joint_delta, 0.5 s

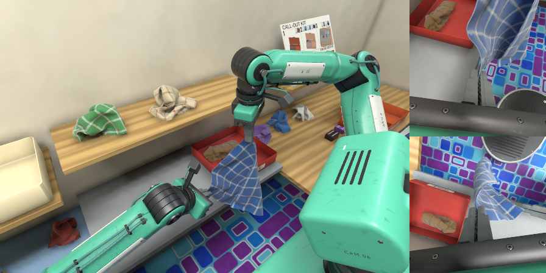R joints 134 33 -91 108 -47 106 52, 404 -117 1211, -3 -10 -99, -45 89 -8, 2. L joints 81 47 -64 139 82 -61 12, 418 26 1049, 25 -73 -64, -97 -20 -15, 2. Torso joints 545. Base. Camera 65 281 1605, 64 -46 -61, -59 -81 -1

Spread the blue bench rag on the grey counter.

R498489501527445473350498 L580516511476603386444498 B500500500
